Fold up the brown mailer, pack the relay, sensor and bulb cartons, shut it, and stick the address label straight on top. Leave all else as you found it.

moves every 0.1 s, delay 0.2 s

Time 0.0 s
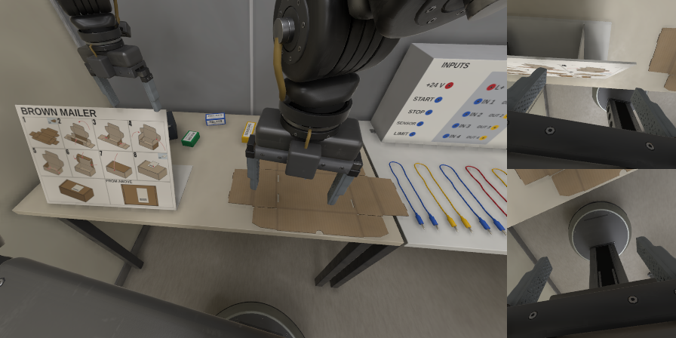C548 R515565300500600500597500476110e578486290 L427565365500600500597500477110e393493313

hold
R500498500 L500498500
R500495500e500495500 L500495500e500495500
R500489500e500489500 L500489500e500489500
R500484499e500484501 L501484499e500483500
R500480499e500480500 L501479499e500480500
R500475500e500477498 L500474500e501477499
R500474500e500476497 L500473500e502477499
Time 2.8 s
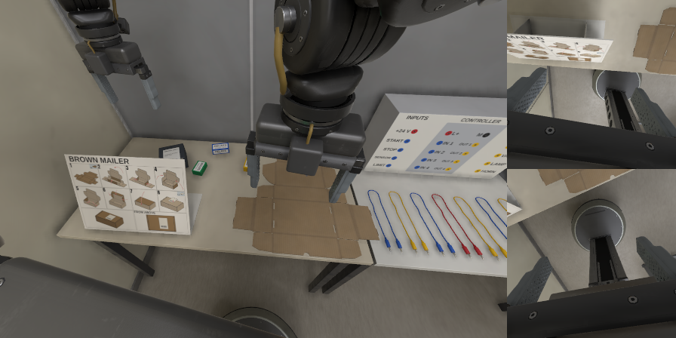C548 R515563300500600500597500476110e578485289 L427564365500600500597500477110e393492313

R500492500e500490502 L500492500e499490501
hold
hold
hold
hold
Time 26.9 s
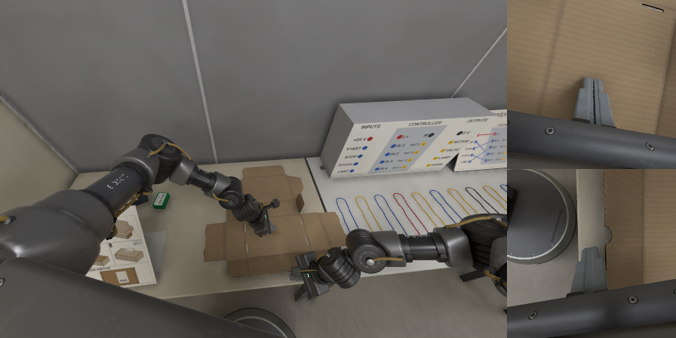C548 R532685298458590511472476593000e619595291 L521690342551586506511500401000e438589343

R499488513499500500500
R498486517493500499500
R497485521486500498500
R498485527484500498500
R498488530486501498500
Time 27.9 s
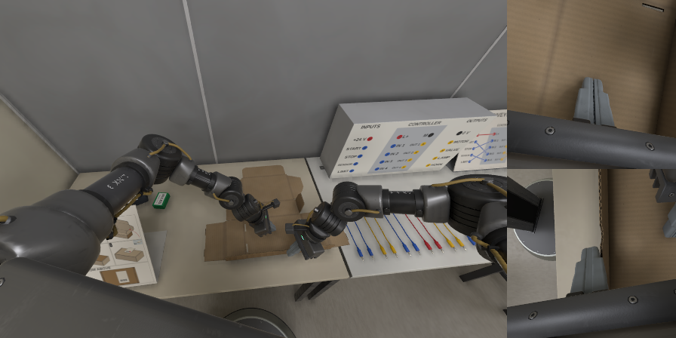C548 R531674314461591487472501596000e609581304 L521690343550586506511501401000e438589343

R498511523
R499514522
R499516519
R499516514
R500516511
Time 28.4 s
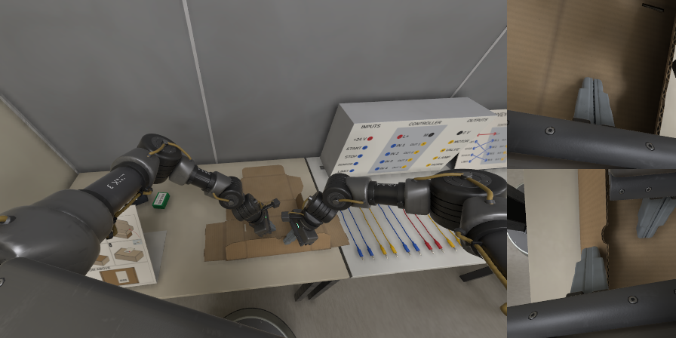C548 R530678325460591488472501596000e602582307 L521690342550586506511501401000e438589343

R500517508
R500518507
R501518506
R501518505
hold
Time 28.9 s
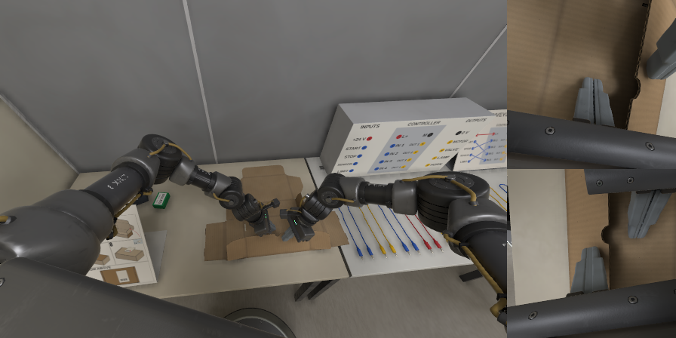C548 R529682330460591487471501596000e598584309 L521690344550586507511501401000e438589344

hold
hold
hold
hold
hold
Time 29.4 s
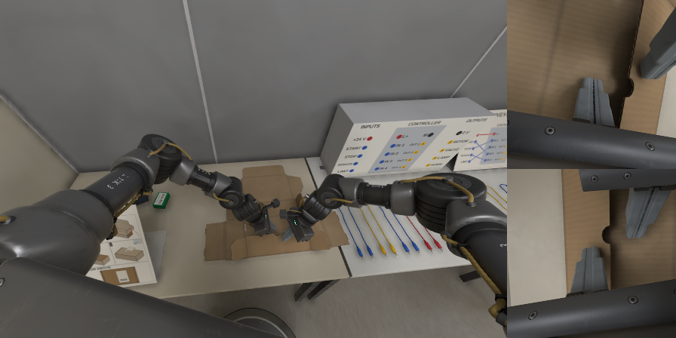C548 R529684330460591488471500596000e598585309 L521690343550586507511501401000e438589344

hold
hold
L500505499499501501500
L499488497499505504500e506483506
L497469492499509506500e507466512
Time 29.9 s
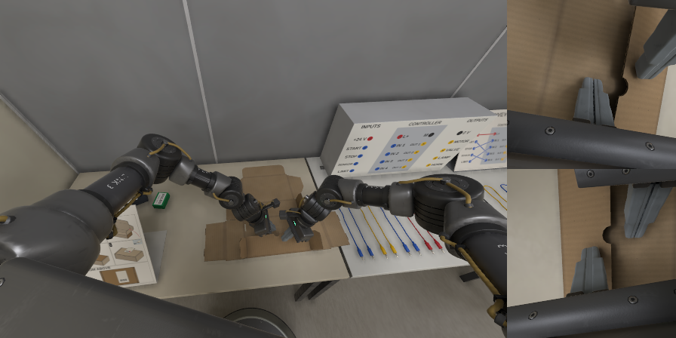C548 R529685330460591488472500596000e597586308 L521690343550586506511501401000e438589344

L495464479500511507500e506463512
L490475465500511507500e505475507
L492495467499508505500e507494501
L496510477e506507498
L498517488
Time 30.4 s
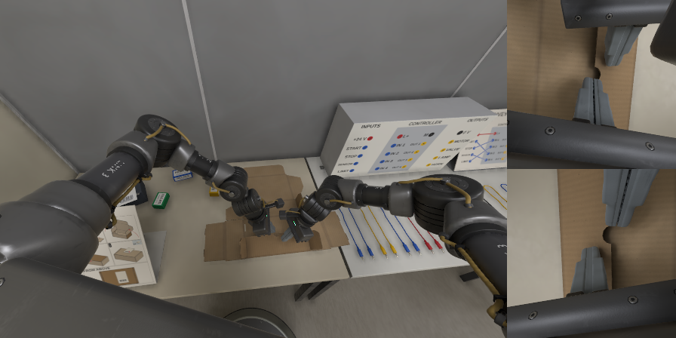C548 R529685330460591488472500596000e597586308 L518678334543590499497501400000e440577347

L500514496500501500500
L500511501
R501506499 L500511501e498512496
R501507498 L500510502e496514495
R501507497 L500509502e496513495
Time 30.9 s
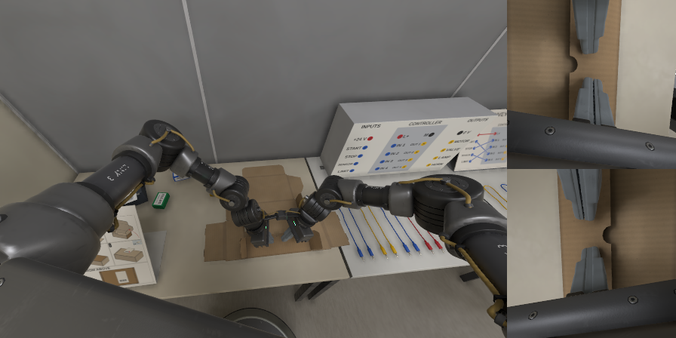C548 R529685330460591488472500596000e597586308 L517683327541591497493500400000e441581346

L500506502e498508497
hold
hold
hold
hold
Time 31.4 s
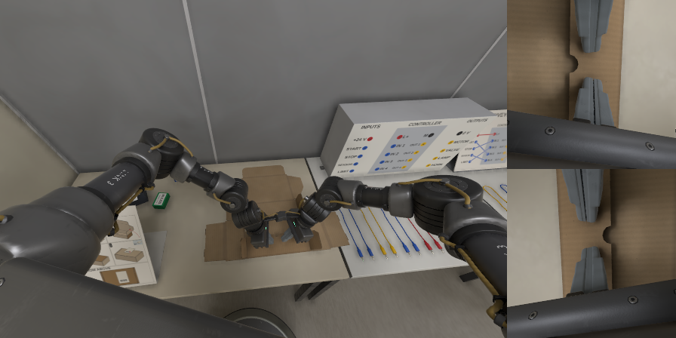C548 R529686330460591489472499596000e597586308 L517686328541591497493500400000e440586345

hold
L502489513500495498500
L505476526500490495500
L507481543500488493500
L507499548500489494500e493500500
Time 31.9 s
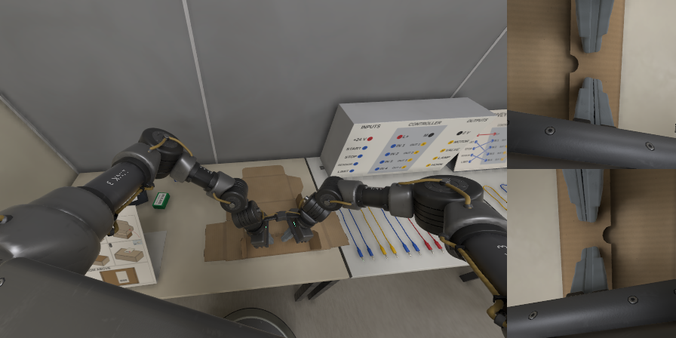C548 R529686330460591489472499596000e597586308 L517685329542591498495500400000e439585345

R502507497 L506515537500493496500
R502505496 L504522520500497497500
R502493493 L501521507
R503480487 L500515502
R503473477 L500510499
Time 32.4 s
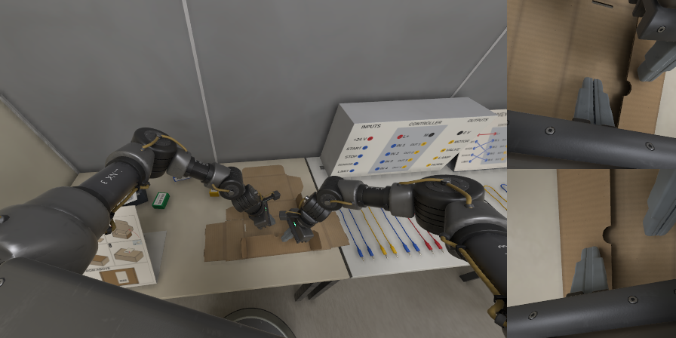C548 R529685329460591489472499596000e598586307 L520685347549587505510500401000e436586344

R506476466500501498512e523485494 L500508499
R517490453502504491500e520488494 L500508499
R531504447503507483524e513495495 L500509499
R548513458504508478500
R561516475504508478511
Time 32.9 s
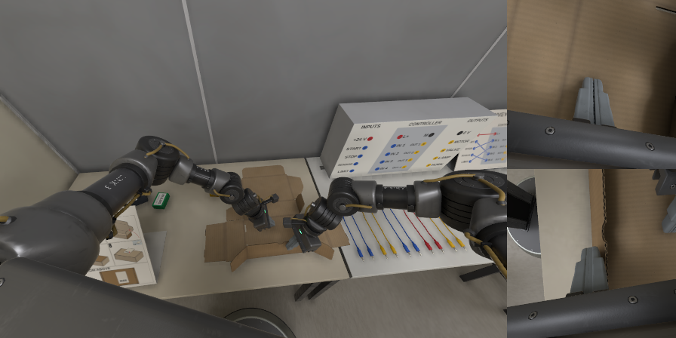C548 R533676316465593491474500597005e607580305 L520690347550586505511500401000e436590343

R558515488503507482500
R548512495502506486506
R542507509
R538503524500501497516e516488493
R528501533
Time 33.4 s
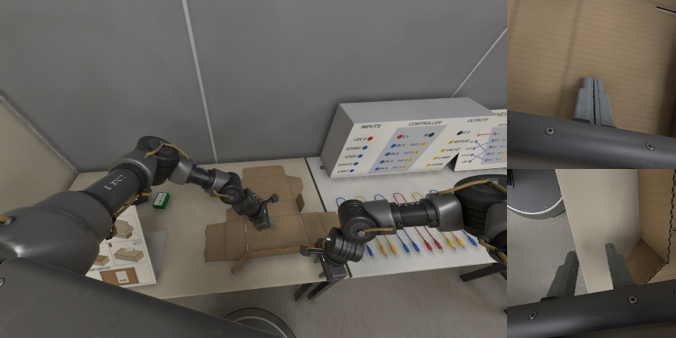C548 R558682302497600500488500599036e612580302 L520690348551586506511500401000e436590343

R515501534500500499520
R501501531
R491500525500500500511
R482500522
R472501522 L501510497499500501500
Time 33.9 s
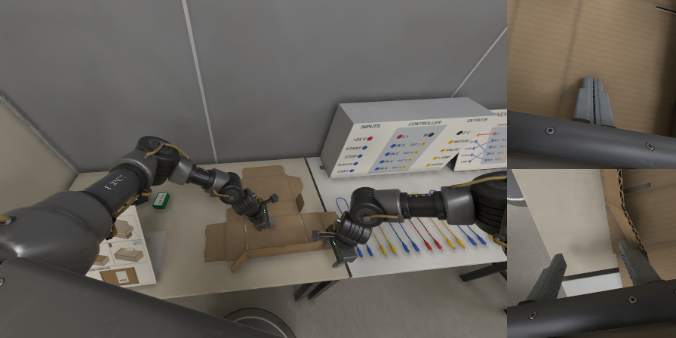C548 R570683316500600500489500599069e615576302 L520690348550586506511500401000e436590343

R462501519
R454501515
R452501508 L505513496
R458503502e473504511
R510501502499500499500e506497498 L501502502500500500500
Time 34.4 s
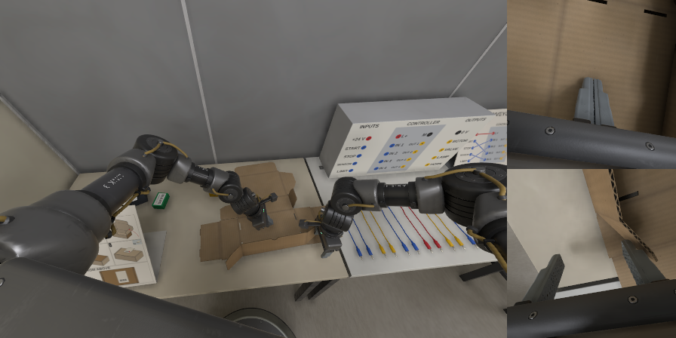C548 R561683324503600500492500600074e604577308 L519689349549587507512501401000e435590344

hold
hold
R499500498500498501500 L503500499
hold
hold
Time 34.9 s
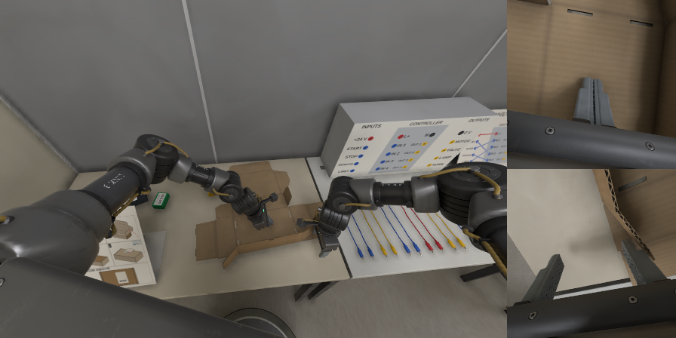C548 R560683324503600500494501600077e604577307 L518689348549587507512501401000e435589342

hold
R508506502516493506483 L500500500500500500530
R513508502530489510500
R513505493524494502500
R503502487509500492480 L501499498
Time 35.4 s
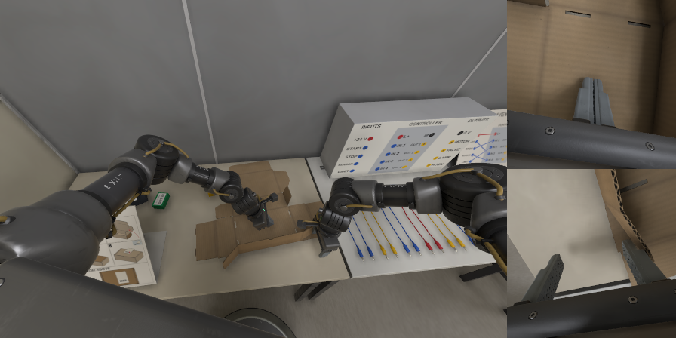C548 R561684324500600507489493599073e609578304 L519690348549587507512501401000e436589342

R483505486498503488500 L498495500
R469508487493504488474 L491491501499499500500
R473508490493503491500 L470492492498495504500
R486507492495502494487 L452496482497492507500
R497505494497501497500 L463500483498493506500e474495499
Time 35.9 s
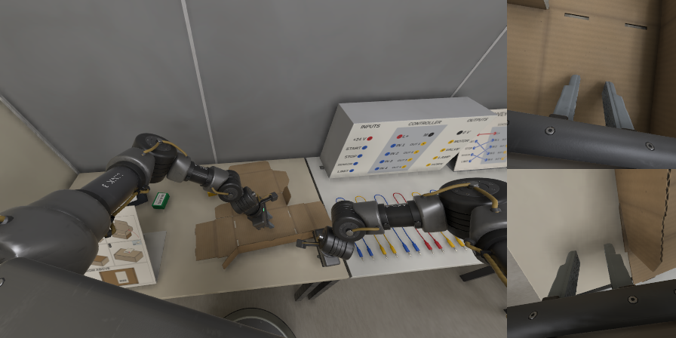C548 R559687319508597523485478596026e605584304 L518687348549587507512501401030e434588343

L486502493e493498500
L499503499
L500503501
hold
R499499499
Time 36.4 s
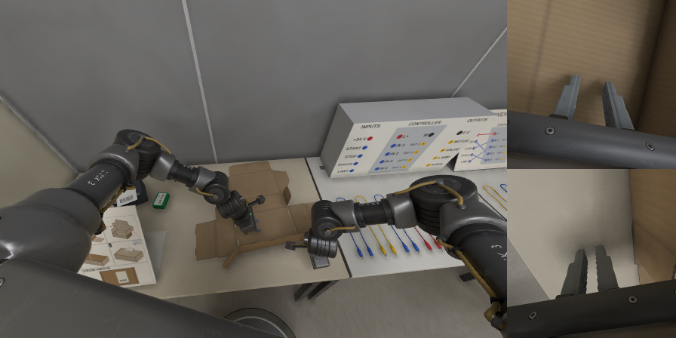C548 R555689317514597518485484598013e596587307 L505687343542590509520500402030e425586343

hold
hold
hold
R501501500
hold
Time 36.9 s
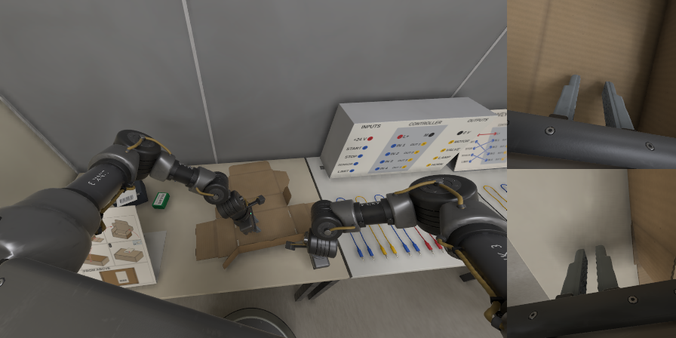C548 R555688317514597518485484598013e596587307 L504687343542590508520500402030e425586343

hold
hold
L500501500500500500470
R501500501 L500502501
R507500507503502503500e512495497 L500504500501501501500
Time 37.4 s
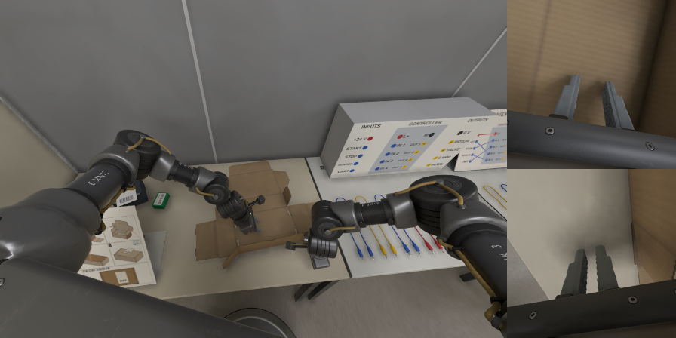C548 R555689317514597518485484598013e597587307 L504687343542590508520500402030e425586343

R513500514506505506500 L500505500
R519500518508506509500 L500507500500500500500
R521500519507505511500 L501507500
R515500516505504510500 L501506500
R505501514503503509507 L501507499
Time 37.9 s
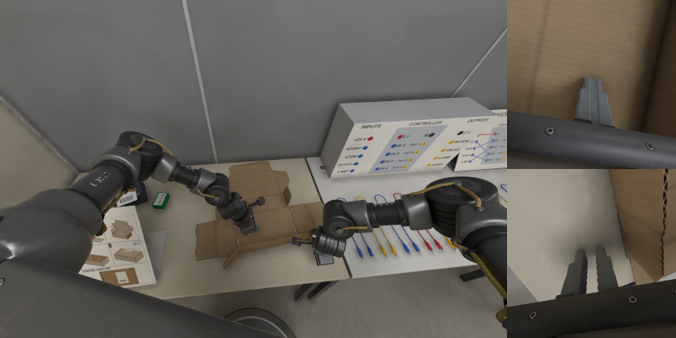C548 R559689322508597524492477597013e605585304 L504689343541591509520500402000e426587343

R498502516500503512500 L501508499
R495501521497502515527
R492500520493500514500
R488499514490497510529
R485497507489493504500
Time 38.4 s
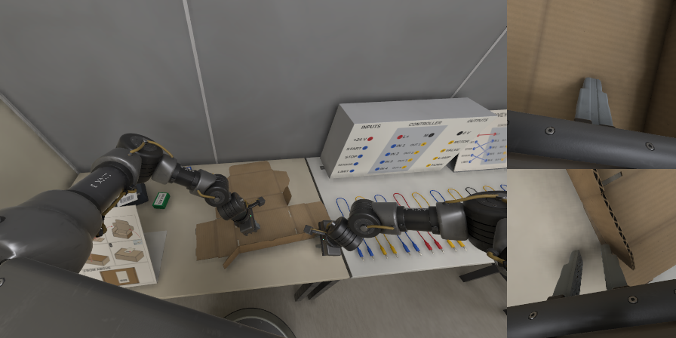C548 R562689331490596527503473596033e618585297 L505690344542590509520501402000e426588343

R485497503489490499523
R486497501491486497500
R486497501493484494500e468488522
R480496502494488488500
R474495503496495483500
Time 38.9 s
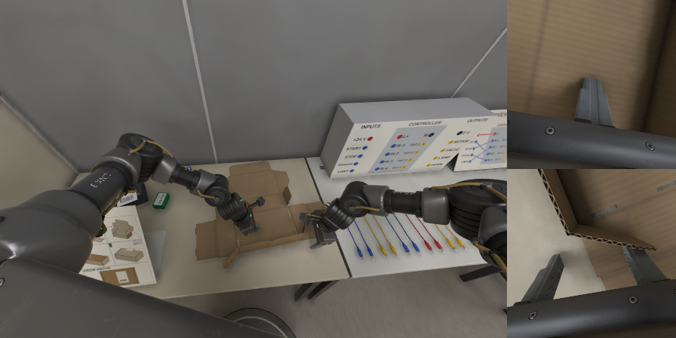C548 R555688334482598507491491599077e610582303 L505690344542590509520501402000e426588343

R471496500498499487500
R472498496500500494500
R477500495
R479500495500500500483
R481501495
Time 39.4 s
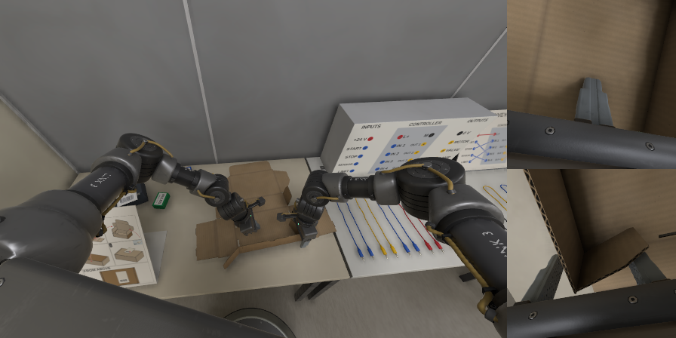C548 R543686334500600500479500598077e588580313 L505690344542590509520500402000e427588343

R482501493500500500464
R487501492
R491500492500500501464
R496500495
hold
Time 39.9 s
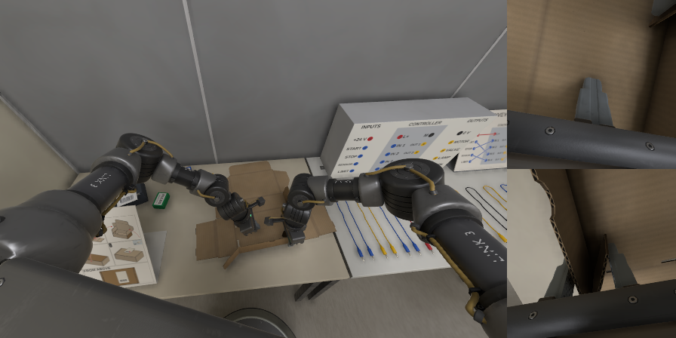C548 R533686330500600500480500598037e581582314 L505690344542590509520500402000e426588343

R500501499499500500496 L500508500
R500500500499500500516 L501508500
R500499503
R499495507499499500538
R498484511 L500508500
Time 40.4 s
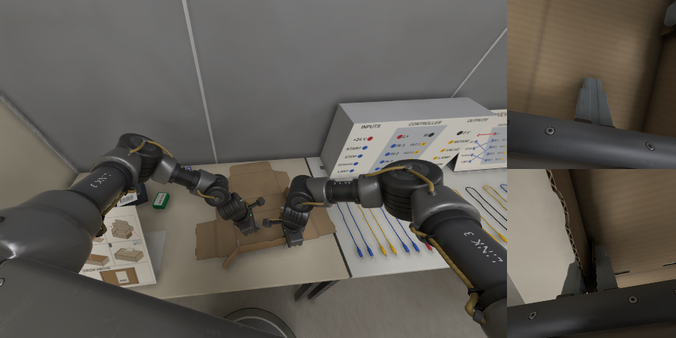C548 R532686329500600501481499598012e580582314 L505690344542590509520500402000e426588343

R498473511e498477507
R499462509
R498460510499500501500
R489473521498500508500
R478494533496500517479
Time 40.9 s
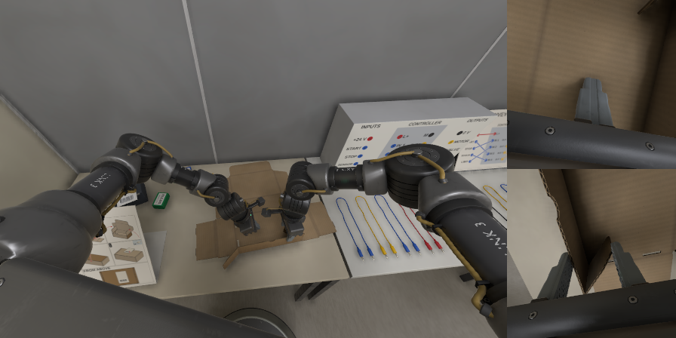C548 R531673333499600500480500598050e580574316 L505690344542590509520500402000e426588343

R475522534495500523500
R477541527495500524460
R486546514496500520467
R493539505498500515500
R498528501499500508500
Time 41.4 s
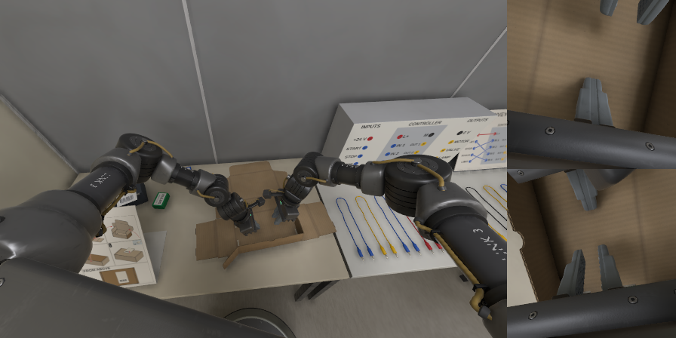C548 R520679346468595493480501598012e581579314 L504690344542590509520500402000e425588343

R500519500
R499511501
R500508501
R500507501
R501506501
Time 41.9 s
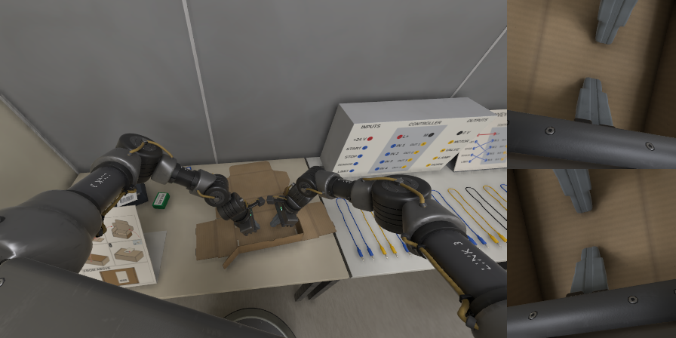C548 R519689347459591491479500598000e579590311 L505690344542590509520500402000e426588343

R501507501
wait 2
R501506501 L500507500
R502505500500501500500 L501505499
R506505495500502500500 L506505495499502501500
R512505490500503500500 L511505491499503501500
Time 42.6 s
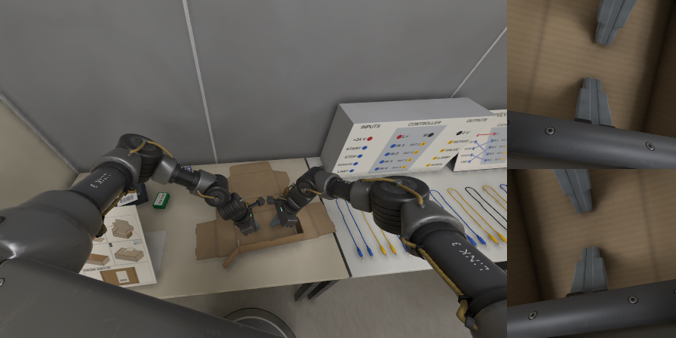C548 R519690347459591491479500598000e578591311 L505690344542590509520501402000e426588343

R517505485499504499500e524500494 L516505487499504500500
R519505483499504499500 L519505486500504500500
R518506483499504499500 L518505485500505500500
R496501506500499500500 L501500504500500500510
L500500504500500500505
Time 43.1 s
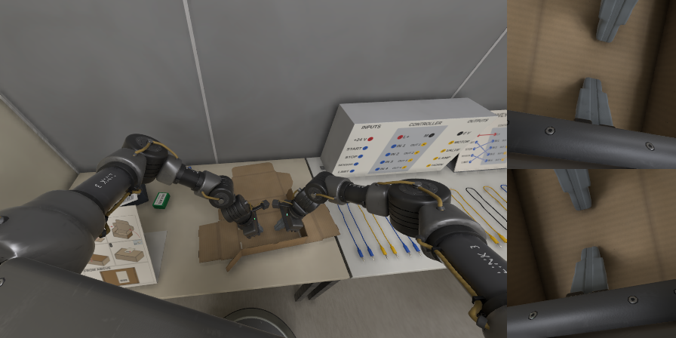C548 R524690342458590495485499599000e589591309 L508690341541591507516500401000e429589343

R491501509
hold
hold
R500501499
L500501500
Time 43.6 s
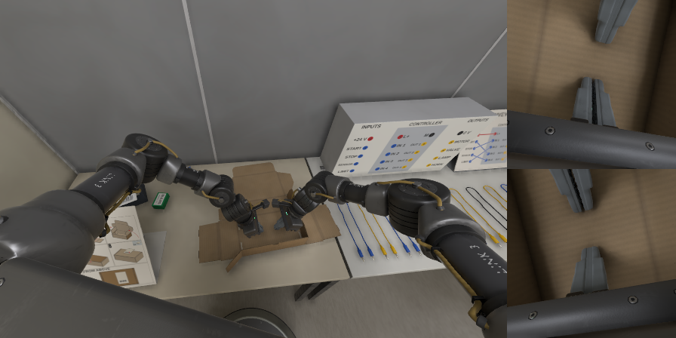C548 R523690343458590494484499599000e587591308 L508690341541591507516500401000e429588342

R499502500
R499503500 L499503500
R502503498 L501503498
R504503495500501500500 L504503496500501500500
R508503491499503500500 L508503493500503500500
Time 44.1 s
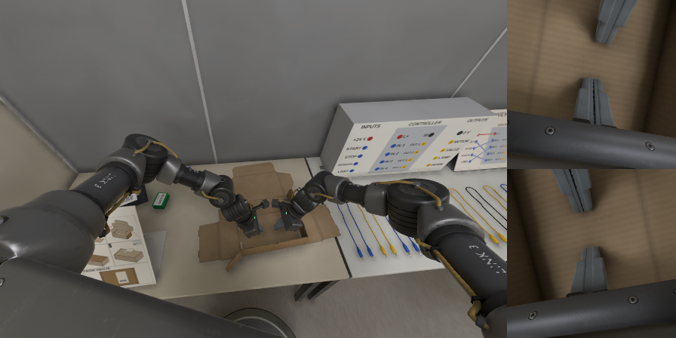C548 R523690344458590494484499599000e586591309 L508690341542591507516500401000e429589343

R511503488499504500500 L511503490500504500500
R514503486499504500500 L514503489500504500500
R514503486500504500500 L514503490500504500500
R513503487500504500500 L513503491499504500500
R511503489499503500500 L511503491499504500500
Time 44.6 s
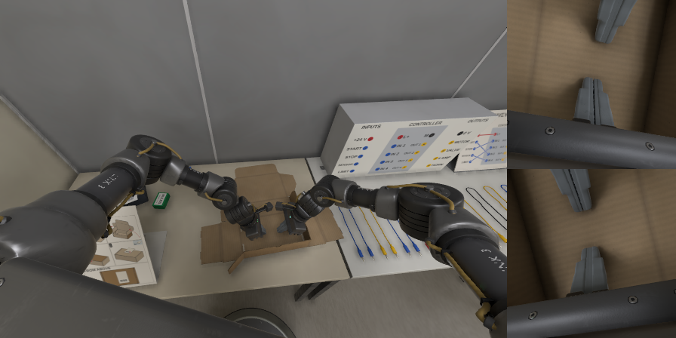C548 R527690340457590496488499599000e593592306 L511690338542591506512501401000e432589343

R507500492499502500500 L507500494
R504496496 L503495498500501501500
R501491498 L495475497501499507500e509476509
R499487500 L485454494501497514508e517454516
R499490500 L473447486502496518500e521447516
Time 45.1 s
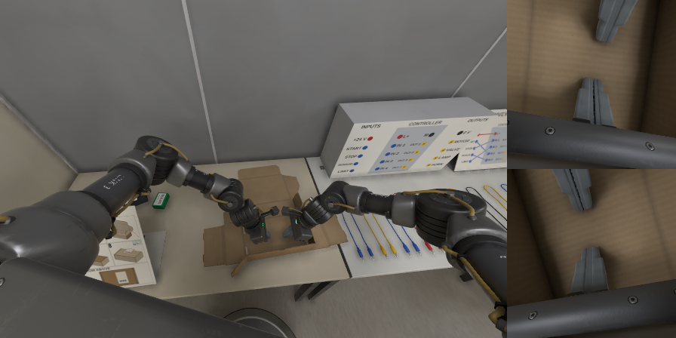C548 R531689335457590498493499600000e600592303 L515689334541591503507500400000e435590342

L463454477501496520513e524455510
L462467464501496521500e539466503
L467479451502496522500e560478496
L475490443502496521500e575491486
L482495439502496520500e587493475
